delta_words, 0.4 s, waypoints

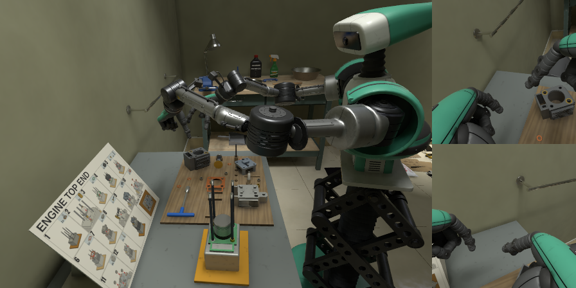R -90 358 913, -40 84 -37, -67 1 74, 96, tips 15 -13 123, 23 101 126, 6 106 126, -10 41 66, -21 39 60. L -147 369 859, 22 96 18, 67 -2 -74, 57, tips 15 3 124, 15 -96 125, 6 -44 74, -10 -40 66, -22 -39 60. Base. Camera 646, -2 44 90, 100 4 0

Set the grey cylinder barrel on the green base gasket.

R right 2 up 1 tipaway 0t500500500i500504498m500500500r500500499l499500499 L right 2 up 1 tipaway 0 open 1t499500500i500500500m500500500r500500500l500500500 B542466406
